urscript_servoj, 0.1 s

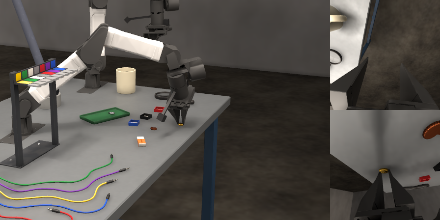R joints 20 52 55 58 62 -60, 534 -77 16, 6 52 -85, -99 11 0, 17. L joints -34 2 92 82 90 -32, 259 465 163, 5 4 -100, -4 100 3, 75. Camera 935 -1809 616, -24 92 -30, 97 26 1
servoj([0.3491, 0.9065, 0.9542, 1.0156, 1.0792, -1.0441]) # right
rq_move(197) # right
servoj([-0.6018, 0.0387, 1.6105, 1.4296, 1.5715, -0.5650]) # left
rq_move(0) # left

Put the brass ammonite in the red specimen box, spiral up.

servoj([0.3620, 0.8944, 0.9162, 1.0630, 1.0819, -1.0344]) # right
rq_move(212) # right
